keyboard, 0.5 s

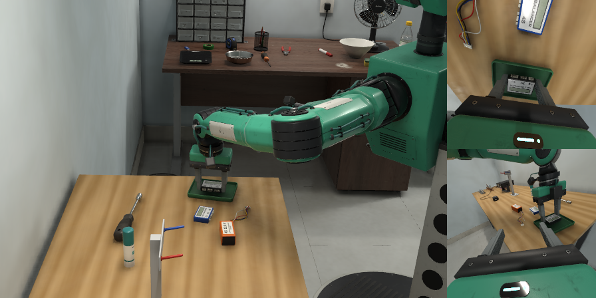R 168 712 1538, -50 22 -84, -86 0 51, 78. L -7 791 1467, 3 99 16, -98 1 18, 59. Camera 821, 1 42 91, 100 -3 0

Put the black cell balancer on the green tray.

L> d1 f9 x10
